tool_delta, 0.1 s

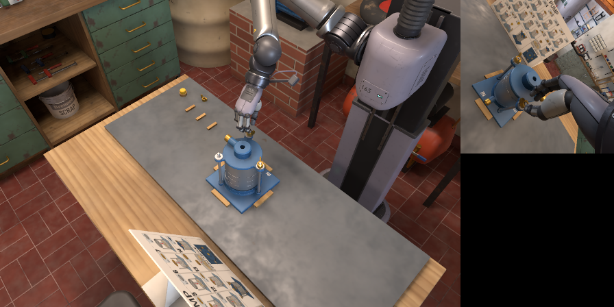R 33 700 655, 1 100 1, -58 2 -82, 17, tips 13 25 105, 20 54 105, 5 54 105, -8 34 56. Base. Camera 1755, -2 78 62, 100 3 0

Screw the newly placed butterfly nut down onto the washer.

R499501499499499437499t501500500i500500500m500500500r500500500 B500500500
